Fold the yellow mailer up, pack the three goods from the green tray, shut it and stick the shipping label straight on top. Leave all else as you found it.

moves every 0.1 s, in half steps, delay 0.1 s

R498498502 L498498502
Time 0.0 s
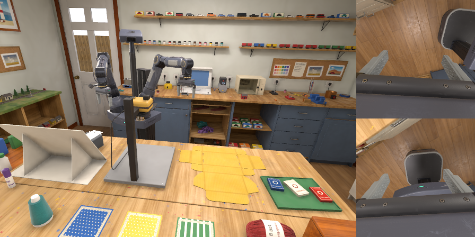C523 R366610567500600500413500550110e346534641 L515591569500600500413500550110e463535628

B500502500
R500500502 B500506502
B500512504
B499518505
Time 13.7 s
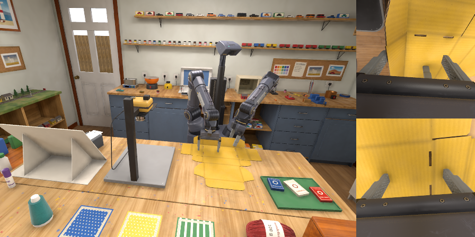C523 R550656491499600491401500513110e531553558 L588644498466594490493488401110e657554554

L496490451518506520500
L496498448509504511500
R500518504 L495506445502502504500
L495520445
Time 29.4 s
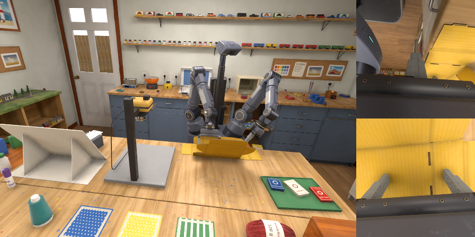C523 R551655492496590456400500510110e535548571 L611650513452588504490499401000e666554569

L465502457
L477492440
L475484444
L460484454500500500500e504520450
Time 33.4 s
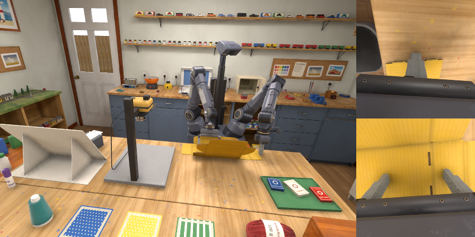C523 R551655492496590456400500510110e535548571 L630656484499597477488477404000e665557555

L490482503485478509500
L486464503481490508500
L474444504485496513500
L460432503491498515500
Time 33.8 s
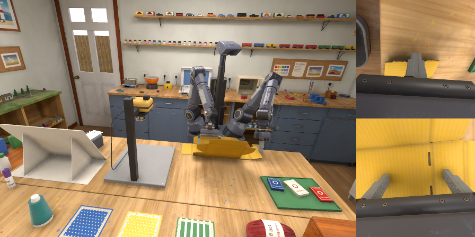C523 R551655492496590457400500510110e534548571 L629649485496594465500465406000e663554564

L448434504499500516500
L438444503503504516500
L429454504505508514500
L425462504505510512500
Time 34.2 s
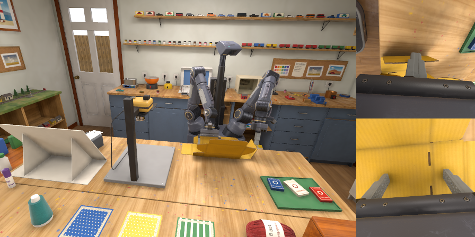C523 R551655492496590456400500510110e535548571 L617637486485593466502466406000e662552568

L423470508501510510500
L421478507499510510500
L417488509499508512500
L425496508501502512500e499508468
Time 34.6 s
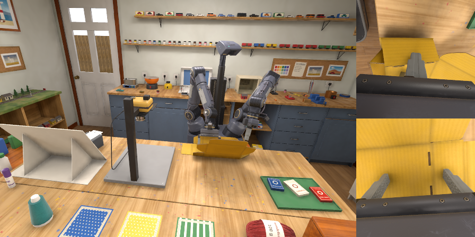C523 R551655492496590457400500510110e535548571 L601632487476592468498467406000e661553563

L453498506501500508500
L482500502
hold
hold
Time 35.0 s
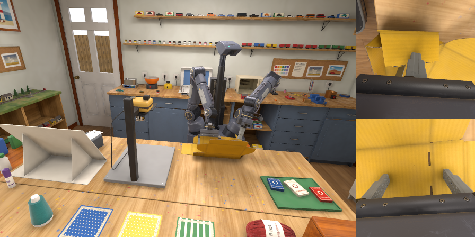C523 R551655492496590457400500510110e534548571 L595631488473591469499467406000e661554560

L541496495
L581492491
L599486490
R498516504504504498460 L583482493
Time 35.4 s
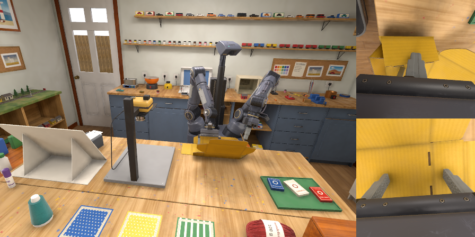C523 R551655492496590457400500510110e534548571 L608630487473591469499467405000e662553569

R498488506506508495460 L518472500506502499500
R495458508509514491460 L445470507514504495540
R494442503511520485500 L407482512519504494540
R494448503516524481460 L399498514518504496540
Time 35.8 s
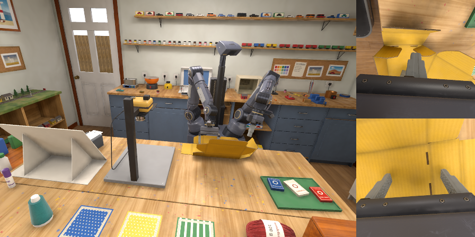C523 R550648493498593462402505519086e528548574 L602625487474594477497476403000e662554563

R492460503516526479460 L407522512516504495540
R488462503516526479460 L415544511516504495540
R480466504516526479473 L431568510518504496540e472530409
R473472506518526479500 L455584506518504496540e475536416
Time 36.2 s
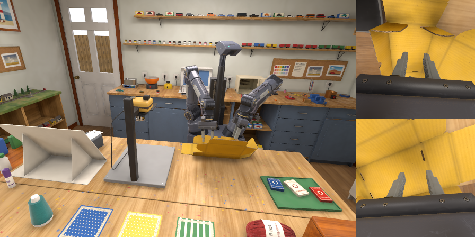C523 R547639493506596473409517539030e522548576 L585634489477597491493489401045e656559544

R469476505518528479500 L475596506516506495535e478538424
R465480505516526479500 L490594503514504497500
R463484507516526479500 L498568504510502499500
R461486507518526479500 L500536502
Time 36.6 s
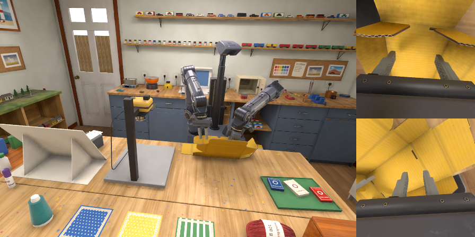C523 R540635494517597483422524558030e518548575 L581652490480598503490501400080e652566530

R461490505518526479500 L500518502
R458492502516528479500 L502518502
R460496501516528479500 L500518502
R460500499516526479500 L500522502
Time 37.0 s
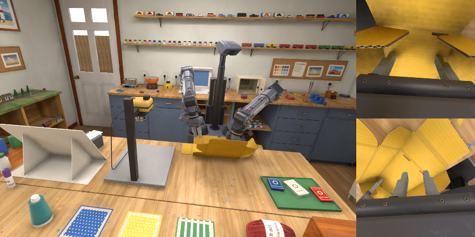C523 R531633494530595490440526576030e516549573 L581655490479598502490500400080e652566529

R460508493518526479500
R461510489518526479500
R465514485518526479500
R469518483516528479500 L502522502
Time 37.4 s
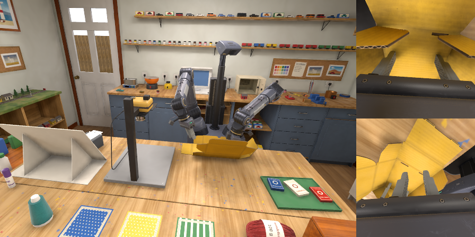C523 R523635492543590496460523589030e514552565 L581655490480598502490500400080e652566529

R474522480516528479500
R478522478516526479500e498524448
R482522472518526479500
R489522469516526479500
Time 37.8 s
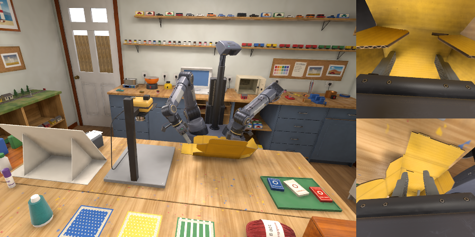C523 R518640487556583497482516597030e513557553 L581655490480598502490500400080e652566529

R497522468516526479500
R501522468516528479500
R505522468516528479500
R505520470516524481500
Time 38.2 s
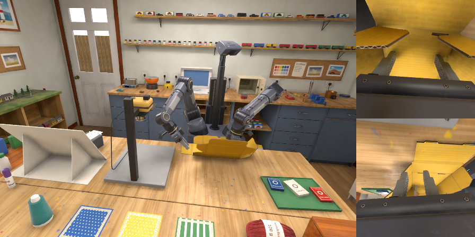C523 R518645480567574494504505600030e511564544 L581655490480598502490500400080e652566529

R504512480509516489500
R501504492502506496500
hold
hold
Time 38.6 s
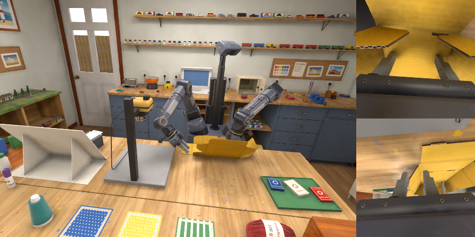C523 R518647477570571492511500599030e510566541 L581655490480598502490500400080e652566529

hold
hold
R502498502
R502496502
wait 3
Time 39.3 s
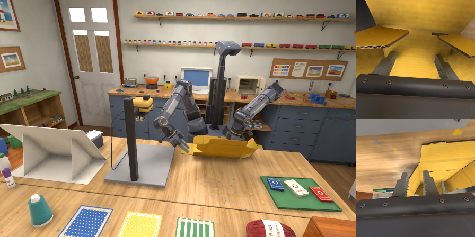C523 R518647477570571492511500599030e510566541 L581655490480598502490500400080e652566529

R520506496
R541514489
R551518486
R545516490500502500500
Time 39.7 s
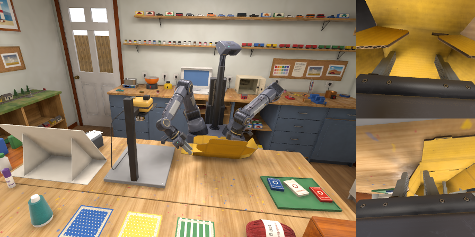C523 R525649475570571492511500599030e512566540 L581655490480598502490500400080e652566529

R529510518
R514504547
R520490554
R534478545
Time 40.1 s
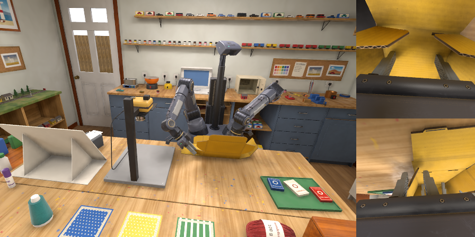C523 R530650482570571492512500599030e513562545 L581655490480598502490500400080e652566529

R551476534
R558482525
R561494509496504500500
R559506493490510501500
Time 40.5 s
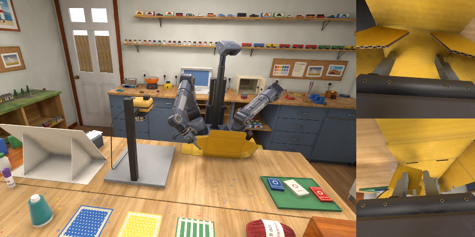C523 R542647487570571490513501599030e516557553 L581655490480598502490500400080e652566529

R550518474484514503500e520494504
R539524465482516502500
R520518476490512501500
R507506491496506500500
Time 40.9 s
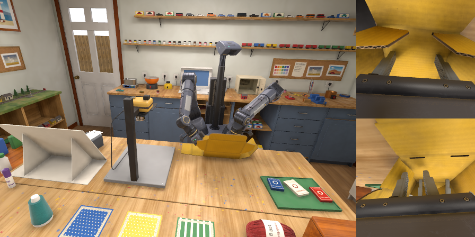C523 R550651482567570476523512597030e519556553 L581655490479598502490500400080e652566529

hold
R496496504
R472478526504498504500
R442462547505496510500
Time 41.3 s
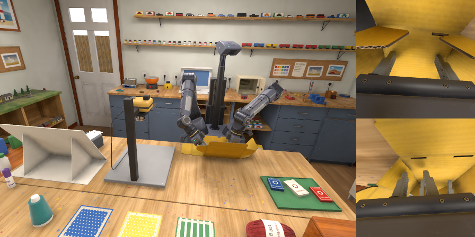C523 R548649483566571476523512597030e518555555 L581655490479598502490500400080e652566529

R419468551507494513500
R410484549509494513470
R411500555509496513500
R424508568509496513500
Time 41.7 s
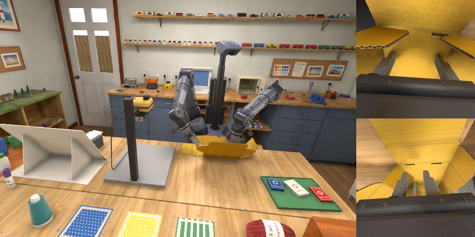C523 R530645495560578482519509598030e513552565 L581655490480598502490500400080e652566529

R445514586509494513500
R470514598509494513500
R495514602509494513500
R516512598509494513500
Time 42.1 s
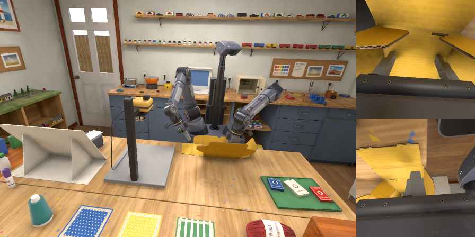C523 R522648514553584489514504599000e508550580 L581655490480598502490500400080e652566529

R551512566509496513500
R576514528507496513500
R558512483505496508500
R522504450
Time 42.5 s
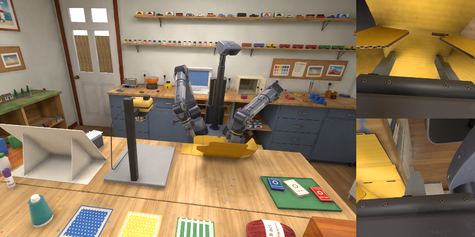C523 R534650521547588494511501599000e508549585 L581655490479598502490499400080e652566529

R509490437
R511480439
R526480448e531500464
R542482455 L500522502
